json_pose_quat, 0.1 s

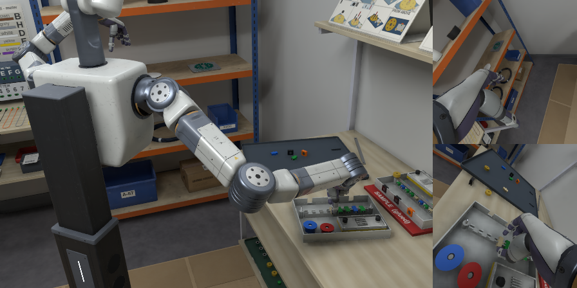R 296 -650 47, 1 0 -100, 93 37 0, 19, tips 14 23 124, 15 70 125, 7 45 63, -10 43 56, -22 41 51. L 552 297 464, 0 0 -100, -100 0 0, 96, tips 15 12 123, 21 -106 124, 4 -106 125, -13 -107 122, -28 -104 102. Base. Camera -817 -796 814, 81 40 -44, 41 -91 -6
{"right": {"position": [0.296, -0.650, 0.047], "rotation": [0.004, 0.561, 0.828, 0.000], "gripper": 0.019, "thumb": [0.014, 0.023, 0.124], "index": [0.015, 0.070, 0.125], "middle": [0.007, 0.045, 0.063], "ring": [-0.010, 0.043, 0.056], "little": [-0.022, 0.041, 0.051]}, "left": {"position": [0.552, 0.297, 0.464], "rotation": [0.000, 0.707, -0.707, 0.000], "gripper": 0.096, "thumb": [0.015, 0.012, 0.123], "index": [0.021, -0.106, 0.124], "middle": [0.004, -0.106, 0.125], "ring": [-0.013, -0.107, 0.122], "little": [-0.028, -0.104, 0.102]}, "base": [0.000, 0.000, 0.000]}

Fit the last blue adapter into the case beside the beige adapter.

{"right": {"position": [0.309, -0.640, 0.083], "rotation": [0.003, 0.581, 0.814, 0.000], "gripper": 0.022, "thumb": [0.015, 0.020, 0.124], "index": [0.015, 0.072, 0.125], "middle": [0.007, 0.043, 0.069], "ring": [-0.010, 0.041, 0.060], "little": [-0.021, 0.040, 0.055]}}
